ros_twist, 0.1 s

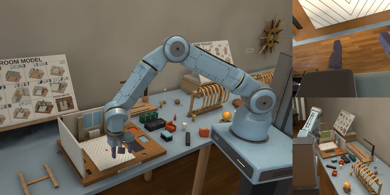R 637 -71 72, 0 0 -100, -96 -28 0, 64. Base. Camera 794 753 702, -29 -87 -40, -96 29 7

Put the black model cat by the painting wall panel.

twist: {linear: {x: -0.130, y: -0.097, z: 0.093}, angular: {x: -0.01, y: -0.02, z: -0.28}}
gripper: {position: 0.027}
cmd_vel: {linear: {x: 0.000, y: 0.000}, angular: {z: 0.00}}
